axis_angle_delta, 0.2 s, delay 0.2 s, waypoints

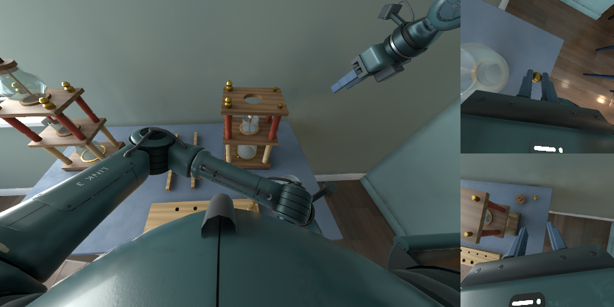R 518 -347 324, 47 18 -86, 35 -94 0, 40. L 233 -228 71, 9 -49 -87, -98 -19 0, 18. Base. Head -3 50. Camera 106 -4 535, 64 -3 -77, -5 -100 0

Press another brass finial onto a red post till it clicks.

right position: 0.0 -0.1 0.0; rotation: -0.22 -0.08 0.97 0.6
left position: 4.0 0.8 9.0; rotation: 0.30 0.23 0.93 0.4; gripper: 1.3
base: 0.0 0.1 0.0
